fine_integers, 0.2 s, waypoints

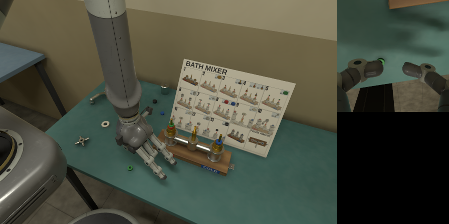R 356 -94 73, -1 -8 -100, -7 -99 8, 28, tips 0 -27 158, 30 125 157, 0 25 160, -30 125 157. Camera 72 -367 661, 62 34 -70, 49 -87 1
35556,-9439,7325,30637,-1033,-98,2850,0,-2678,15794,3034,12457,15664,0,2502,16042,-3034,12483,15692

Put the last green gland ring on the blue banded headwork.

33460,-7428,5091,30574,-2109,-129,2839,0,-2667,15795,3034,12460,15659,0,2423,16025,-3034,12479,15706
